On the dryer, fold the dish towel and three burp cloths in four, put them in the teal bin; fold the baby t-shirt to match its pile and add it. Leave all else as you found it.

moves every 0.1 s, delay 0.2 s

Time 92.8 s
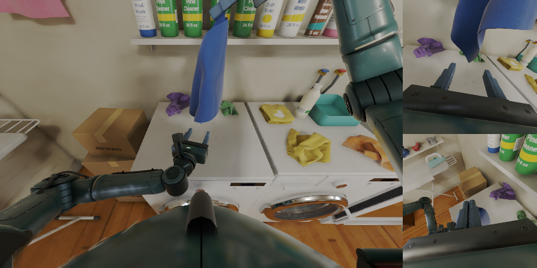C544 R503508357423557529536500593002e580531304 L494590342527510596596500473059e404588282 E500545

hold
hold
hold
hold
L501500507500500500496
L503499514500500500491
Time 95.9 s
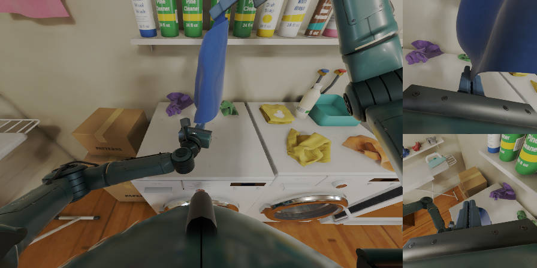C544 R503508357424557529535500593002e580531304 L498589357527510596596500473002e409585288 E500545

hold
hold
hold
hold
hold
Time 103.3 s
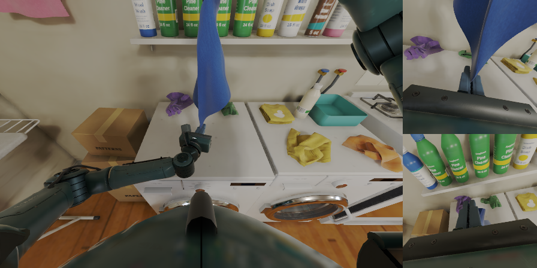C544 R500495357499550586600500502002e564507302 L498595357527510596596500472002e410587286 E500545

hold
hold
hold
hold
hold
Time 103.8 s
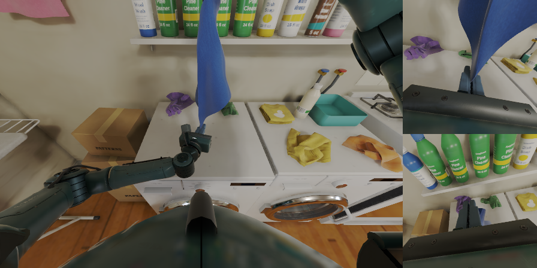C544 R500495357499550586600500502002e564507302 L498595357527510596596500472002e410587286 E500545

hold
hold
hold
hold
hold
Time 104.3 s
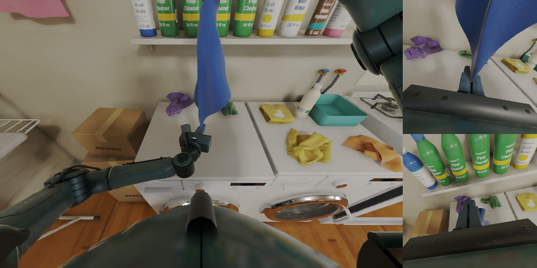C544 R500495357499550586600500502002e564507302 L498595357527510596596500472002e410587286 E500545

hold
hold
hold
hold
hold
hold
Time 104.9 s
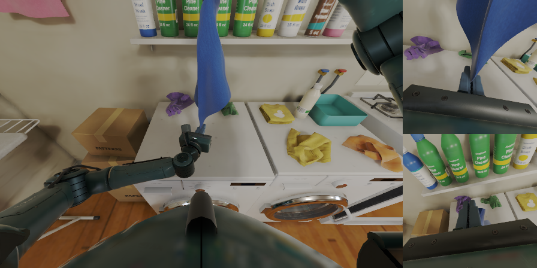C544 R500495357499550586600500502002e564507302 L498595357527510596596500472002e410587286 E500545

R506503499500498500500 L496499499499507500500
R512506499500497500500 L492496499499515501500
R515508500500496500500 L490495498499519501500
R514508499500496500500 L490495497499520501500
R514508499500496500500 L490495497498520501500
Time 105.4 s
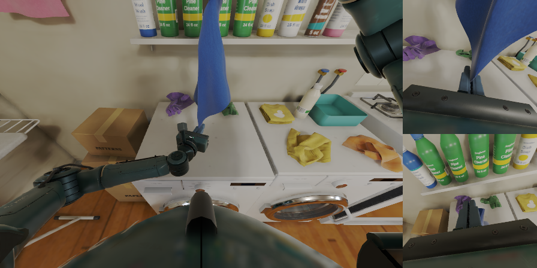C544 R502496356497550586600500504002e567509302 L496594357537511592593500463002e404584286 E500545

R515508500500496500500 L490493497498519501500
R515509500500496500500 L490493497499519501500
R515508500500496500500 L490494497499519501500e479473496
R514508500500496500500 L490494496499519501500e483475497
R515509500500496500500 L489494496498519502500
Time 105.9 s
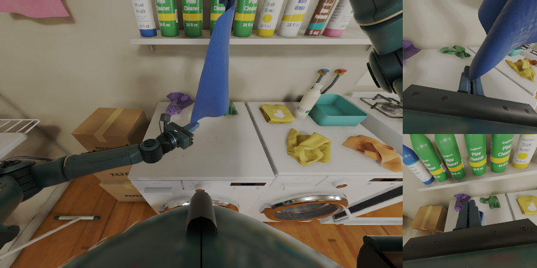C544 R510500356490550586599500512002e577515301 L491591355566515574575500434002e388571282 E500545

R518514499499494503500 L487492496497518506500
R521520499497492507500 L485489496496516509500
R523523499496491509500 L483488497496515511500e492461504
R523522499496490509500 L482488497496514512500e494469501
R522522499497490509500 L481489496496514512500e496477500
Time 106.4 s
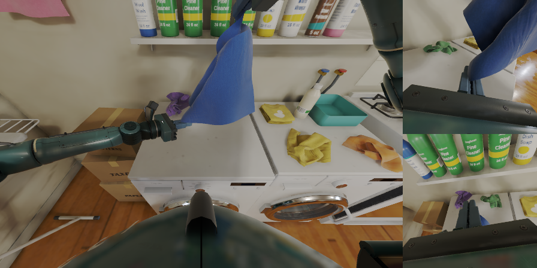C544 R519507356479550584598505521002e590524298 L484586354584524549550502413002e381556282 E500545

R522522499497490509500 L481489496496514512500e498482501
R523522499497490509500e529525475 L481488496496515511500
R523521499496491509500 L481487497496515511500
R523520498496491509500 L481487497496515511500
R522522498497490508500 L482488496496514512500
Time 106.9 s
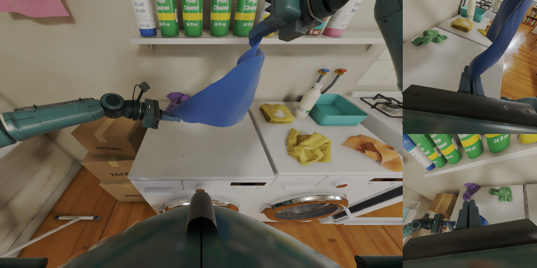C544 R531519355456550575590522538002e606540287 L474580352586545524526503403002e378543282 E500545

R518523499499490507500 L487485497497509514500
R513524499500490505500 L494482498498505517500
R511524499501490504500 L497480499499503518500
R511524499501490504500 L496480500499502518500
R511524499501490504500 L496480500499502518500
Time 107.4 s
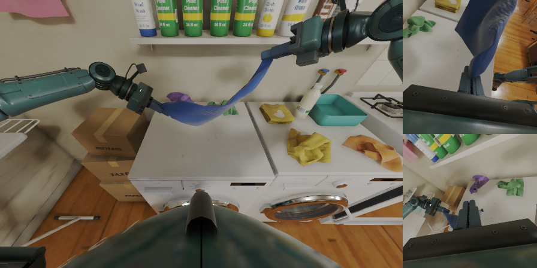C544 R541531354437545564578536551002e616551274 L467572351576565505506501400002e382533286 E500545

R511524499502490504500 L496480500499502518500
R511524499502490504500 L496479500500502518500e519470508
R511524499502489504500 L496479500500502518500e521470507
R511524498501489503500 L496479500499502518500e523472507
R511524498501490503500 L496479500499502518500
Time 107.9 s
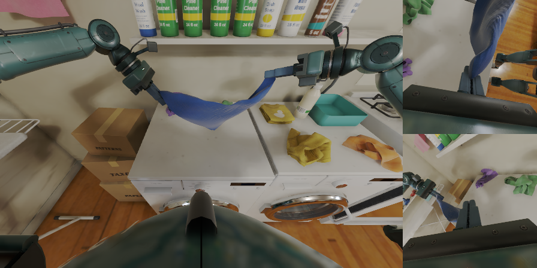C544 R547544353424538552564540566002e619559266 L465561350551586502503501400002e390519291 E500545

R511524498501490503500 L495478500499502518500
R510523498502490504500 L496479499499502517500
R507514499 L497487500500501511500
R503505500 L499495500
R499500500500499499500
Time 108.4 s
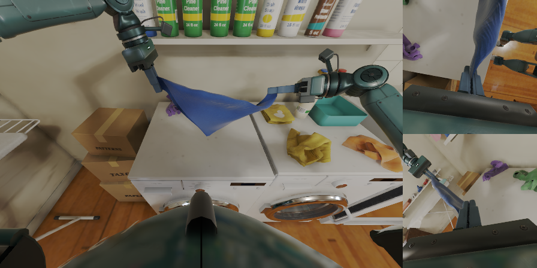C544 R553557352413531537548542577002e617567263 L462550350521598500500500400002e403506294 E500545

R499500500
hold
hold
hold
hold
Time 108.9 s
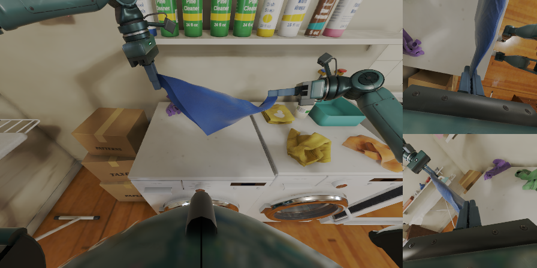C544 R553558352412531535546542578002e617567264 L462548350517599500500500400002e404505294 E500545

hold
hold
hold
hold
hold
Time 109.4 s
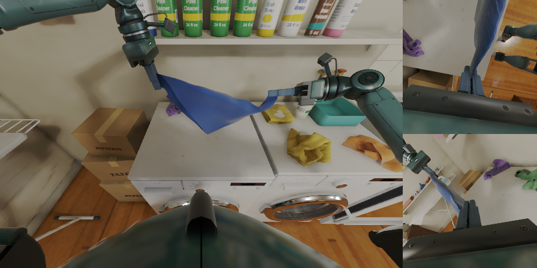C544 R553558352412531535546542578002e617567264 L462548350517599500499500400002e404505294 E500545

hold
hold
hold
hold
hold
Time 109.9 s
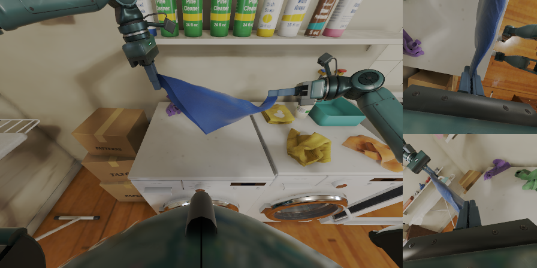C544 R553558352412531535546542578002e617567264 L462549350517599500499500400002e404505294 E500545

hold
hold
hold
hold
hold
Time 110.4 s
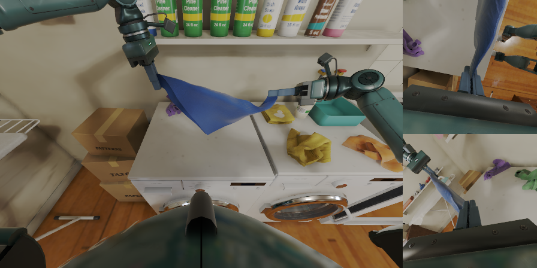C544 R553558352412531535546542578002e617567264 L462548350517599500500500400002e404505294 E500545

hold
hold
hold
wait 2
R491510500503500498500e500502498 L502494500500500501500
R482520501506500496500e499506497 L504488500500498502500
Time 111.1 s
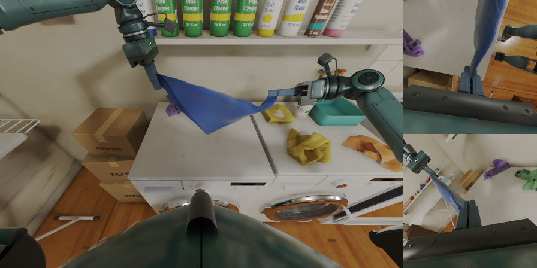C544 R553558352412531535546542578002e617567264 L462548350517599500499500400002e404505294 E500545

R478525500507500496500 L505485500500497503500
R479524500508500496500 L505485500499498503500
R479524501508500496500 L505485501499498503500
R478524501507500495500 L506485500500498503500
R478524500507500495500 L505485500500497503500
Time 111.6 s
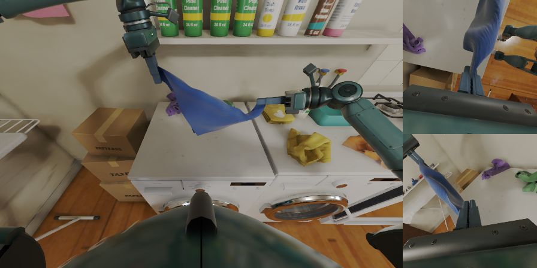C544 R545567352414532539548531582002e616571263 L464543350513599500503500400002e408502294 E500545

R480522500507500496515 L505486500500497502500e512490499
R488515500505500497500 L505489501500497501500
R497507499502501499527 L504492501500497501500
R502502499 L504494500500496500500
R503502499500500500525 L504494500500496500500
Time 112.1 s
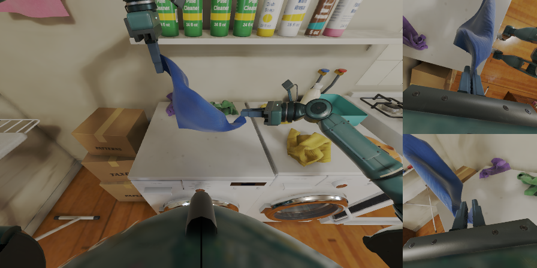C544 R535578352416534542550518585016e612577263 L467535350509600501508500400002e414497294 E500545

R502502500 L504494500500496500500
R502502499500500500509 L504494500500495500500
R503501496501502500500 L505494500500491500500
R504500493502504500500 L507494501500485500500
R504500492503505500500 L508495502500482500500
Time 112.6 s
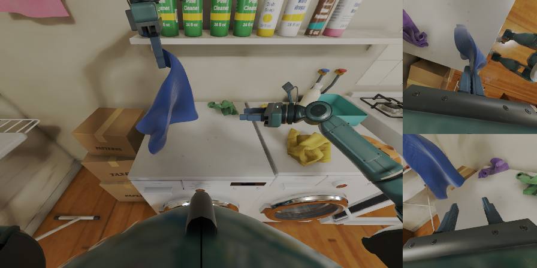C544 R536579352416534543551517585051e613577262 L469533350509600501514500401002e417496294 E500545

R503500492503505501500 L508495502500482500500
R503501493503505501500 L508495502500482500500e510492498
R503501492504505500503 L508495501501482500500
R503500492504505500500 L508494501501482500500
R503500492503504500500 L508495501500482500500
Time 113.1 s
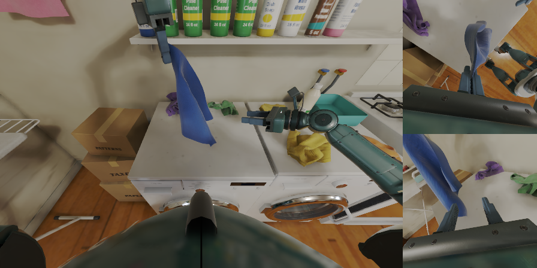C544 R538580348420531552557513581051e617575254 L473530351508600503544499410002e421493294 E500545

R504500493503504500500 L508495502500482500500
R504500492503505501500 L508495502500483500500
R503500492503505501500 L508494501500483500500
R503501492503505500503 L508494501500482500500
R504501492503505500500 L508495502500482501500e514494497
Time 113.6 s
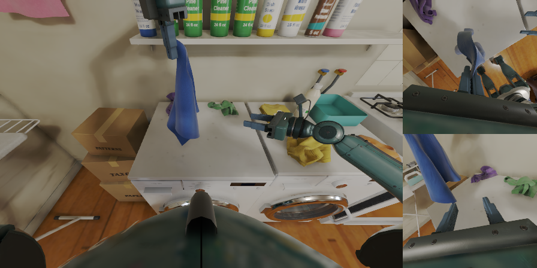C544 R540580344425527560564509576054e621572247 L477527352507600506570499429002e426491293 E500545

R504500492503505500500 L508495502500482501500
R504500492504505500500 L508494501500482500500
R503500492504505501500 L507494501501482500500
R502500492503504501500 L507495501501482500500
R503500491503504500503e501501488 L508495501500482500500
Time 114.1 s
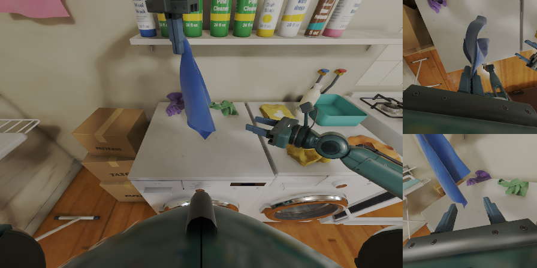C544 R542580340431523569571504570057e624567241 L481524352504600507590499456002e433489293 E500545

R502500491503504500500e498510485 L508495502500483500500
R503500492503505500500e494516484 L508495502500484500500
R503500496e495513488 L505497501500490500500
R502500499501501500500e498505495 L501499500500496500500
Re500501500
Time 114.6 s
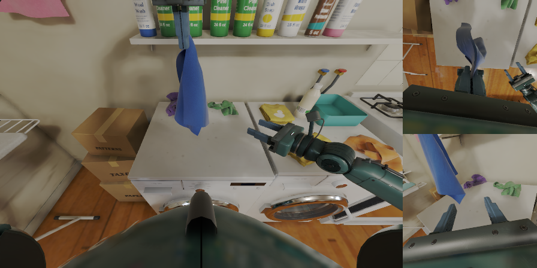C544 R543580335437518575577501564060e624569234 L486521353502600508599499486002e440488292 E500545

hold
hold
hold
hold
hold
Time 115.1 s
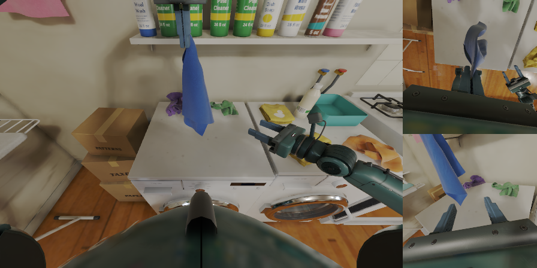C544 R544580335438518576577500563060e623571233 L486521353502600508599499489002e441488292 E500545

hold
hold
hold
hold
hold
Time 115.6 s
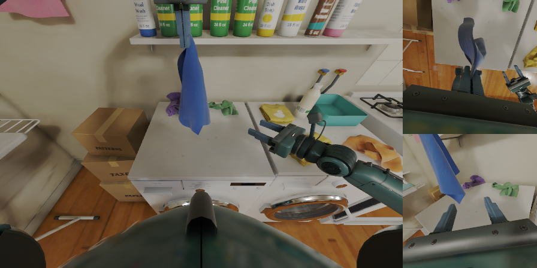C544 R544580335438518576577500563060e623571233 L486521353502600508599499489002e441488292 E500545

hold
hold
hold
hold
hold
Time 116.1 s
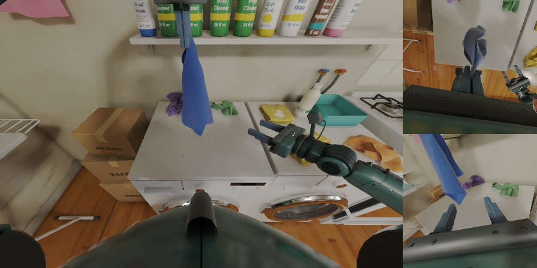C544 R544580335438518576577500563060e623571233 L486521353502600508599499489002e441488292 E500545

hold
hold
hold
hold
hold
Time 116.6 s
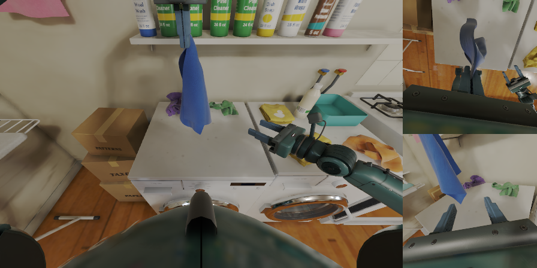C544 R544580335438518576577500563060e623571233 L486521353502600508599499489002e441488292 E500545

hold
hold
hold
hold
hold
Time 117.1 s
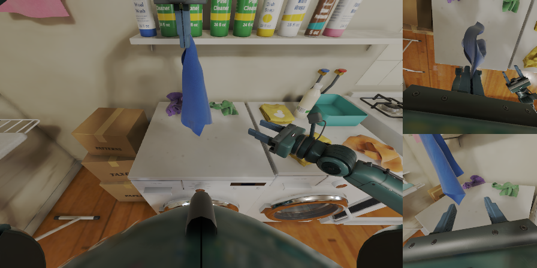C544 R544580335438518576577500563060e623571233 L486521353502600508599499489002e441488292 E500545

hold
hold
hold
hold
hold
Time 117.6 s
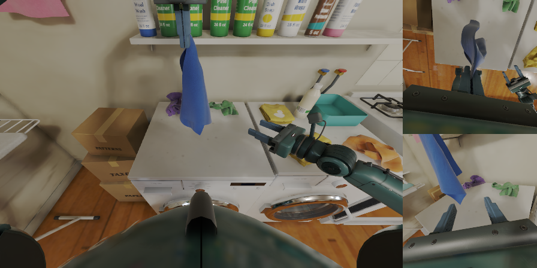C544 R544580335438518576577500563060e623571233 L486521353502600508599499489002e441488292 E500545

hold
hold
hold
hold
hold
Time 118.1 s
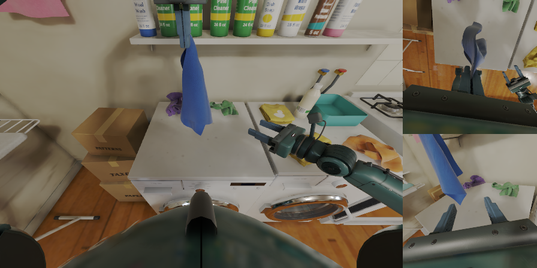C544 R544580335438518576577500563060e623571233 L486521353502600508599499489002e441488292 E500545

hold
hold
hold
hold
hold
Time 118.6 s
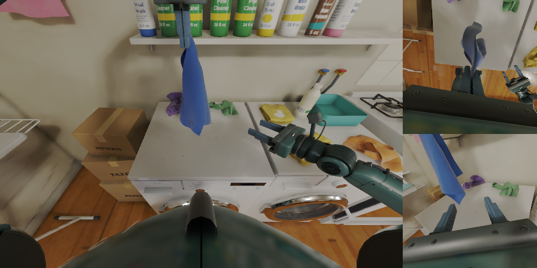C544 R544580335438518576577500563060e623571233 L486521353502600508599499489002e441488292 E500545

hold
hold
hold
hold
hold
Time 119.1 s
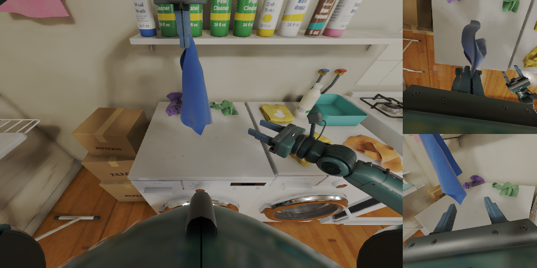C544 R544580335438518576577500563060e623571233 L486521353502600508599499489002e441488292 E500545

hold
hold
hold
hold
hold
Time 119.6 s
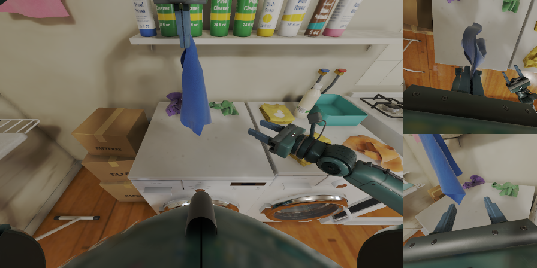C544 R544580335438518576577500563060e623571233 L486521353502600508599499489002e441488292 E500545

hold
hold
hold
hold
R499500499 L500500500500497500500
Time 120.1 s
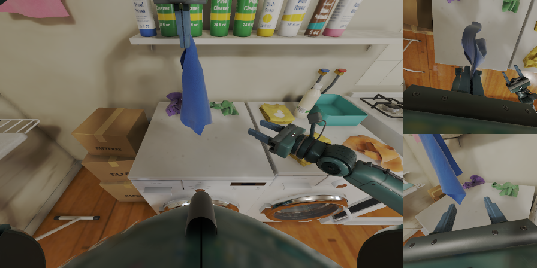C544 R544580335438518576577500563060e623571233 L486521353502600508599499489002e441488292 E500545

R497500499 L500500500500494500500
R496500499500501500500 L500500501500493500500
R496500500 L500499501500492500500
R496501500500501500500 L500500501500490500500
R496501499 L500500501500489500500
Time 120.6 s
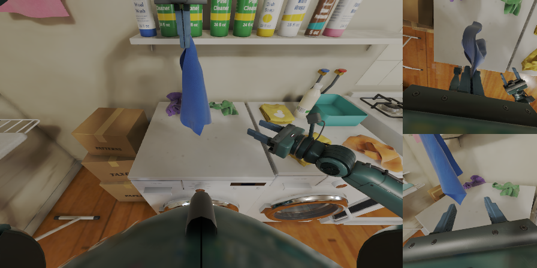C544 R543580335438518576578500563060e622573233 L486521353501600508600499495002e441488292 E500545

R495501499500501501500 L500500501500489499500e504497499
R494500499 L500500501500488499500
R494500499501501500500 L500499501500487500500
R494500499501502500500 L500500501499486500500
R494501499 L501500501499485499500
